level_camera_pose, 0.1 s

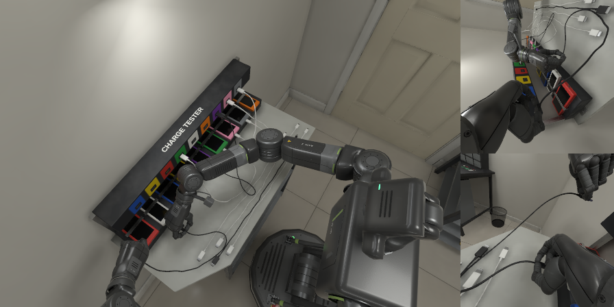R -170 991 218, 14 96 -26, -66 -10 -75, 0, tips 16 39 106, 19 52 109, 7 45 64, -10 43 57, -22 42 52. L -311 850 134, -59 71 39, -56 0 -83, 5, tips 17 -33 106, 18 -60 108, 6 -45 63, -10 -43 56, -22 -42 50. Base. Camera 1049, -1 88 48, 100 1 0
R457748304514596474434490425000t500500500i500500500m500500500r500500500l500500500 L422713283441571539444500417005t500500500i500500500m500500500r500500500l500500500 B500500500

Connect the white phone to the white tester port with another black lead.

R453749308507597478434488426000t503511494i503489493 L422713283441571539444500417000t500496498i501505497
